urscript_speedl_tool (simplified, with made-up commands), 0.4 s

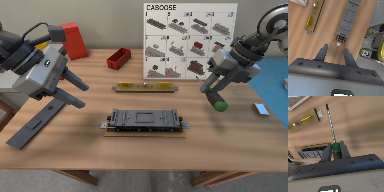R 212 284 283, -29 96 2, 95 29 -8, 27. L -171 246 226, 45 89 10, 12 5 -99, 51. Base. Head 0 48. Camera 387, 0 74 67, 100 0 0

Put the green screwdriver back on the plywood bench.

right: speedl(in_tool([-0.028, 0.221, 0.058, -0.54, 0.35, -0.67]), a=5)
right: rq_move(204)
left: speedl(in_tool([-0.052, -0.001, 0.004, -0.18, -0.02, 0.12]), a=5)
left: rq_move(138)
set_base([0.000, 0.000, 0.000])
set_head([0.00, 0.00])
